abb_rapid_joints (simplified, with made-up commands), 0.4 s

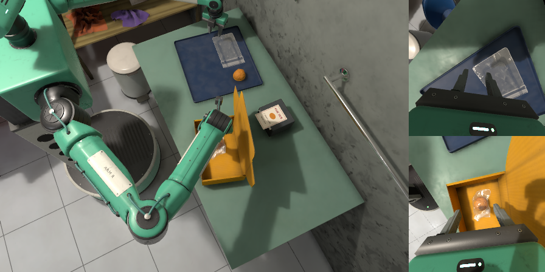R joints 100 75 -110 113 -84 67 -36, 516 -381 134, 9 22 -97, 95 -32 2, 78. L joints 70 15 -70 56 66 -90 -104, 753 120 55, 1 0 -100, 63 -78 1, 42. Torso joints 615. Base. Camera 305 -747 1187, 15 33 -93, 91 -41 0
T_ROB_R: MoveAbsJ [99.7,74.9,-110.0,112.6,-84.5,67.2,-36.2], v10, fine, tool0;
T_ROB_R: g_MoveTo 78.0;
T_ROB_L: MoveAbsJ [70.4,14.7,-70.5,55.6,66.0,-89.6,-103.7], v10, fine, tool0;
T_ROB_L: g_MoveTo 41.5;
Set_torso [615.2];
Set_base [0.0,0.0,0.0];

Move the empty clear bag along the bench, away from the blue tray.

T_ROB_R: MoveAbsJ [99.7,74.9,-110.0,112.6,-84.5,67.1,-36.1], v10, fine, tool0;
T_ROB_L: MoveAbsJ [68.8,13.4,-70.9,53.4,64.9,-87.2,-104.8], v80, fine, tool0;
Set_base [0.0,-0.2,0.0];
